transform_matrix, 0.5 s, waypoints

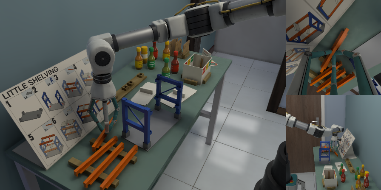R 599 83 29, -1 5 -100, -97 -24 0, 6, tips 0 -13 199, 6 6 198, -5 6 199. Base. Camera 125 614 636, 43 -72 -55, -86 -51 0
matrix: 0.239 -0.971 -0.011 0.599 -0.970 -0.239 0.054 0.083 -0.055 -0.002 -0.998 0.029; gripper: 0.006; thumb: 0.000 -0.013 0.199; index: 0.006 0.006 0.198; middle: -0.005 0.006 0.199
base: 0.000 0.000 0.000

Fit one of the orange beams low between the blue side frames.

matrix: 0.214 -0.977 -0.007 0.600 -0.976 -0.214 0.047 0.076 -0.047 -0.003 -0.999 0.063; gripper: 0.000; thumb: 0.000 -0.001 0.196; index: 0.003 -0.003 0.196; middle: -0.002 -0.005 0.196
